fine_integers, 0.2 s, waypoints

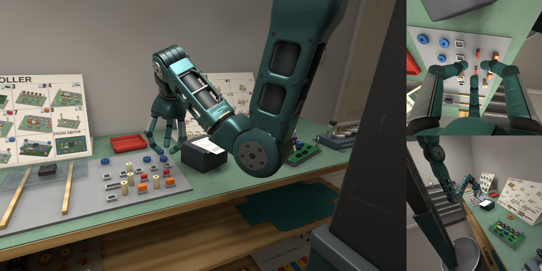R 397 117 104, 6 11 -99, -90 44 0, 29, tips 0 -23 153, 20 11 153, -20 11 153. Base. Camera -167 290 365, 83 -43 -36, -45 -89 3
39680,11688,10370,-16006,25727,986,2876,0,-2262,15286,1973,1139,15265,-1960,1132,15259,0,0,0

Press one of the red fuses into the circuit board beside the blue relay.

39535,16763,10468,-19849,22717,1456,2839,0,-2261,15290,1991,1092,15269,-1992,1135,15270,11,-1,-1
